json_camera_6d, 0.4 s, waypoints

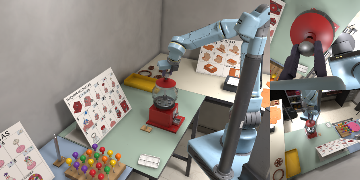R 186 -92 1338, -10 62 78, 96 -13 23, 28. Base. Camera 918, 0 -86 -50
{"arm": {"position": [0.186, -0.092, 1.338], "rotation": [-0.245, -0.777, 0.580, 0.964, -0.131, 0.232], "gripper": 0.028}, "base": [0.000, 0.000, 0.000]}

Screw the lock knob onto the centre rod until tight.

{"arm": {"position": [0.184, -0.086, 1.349], "rotation": [-0.253, -0.776, 0.578, 0.962, -0.135, 0.240], "gripper": 0.001}, "base": [0.000, 0.000, 0.000]}
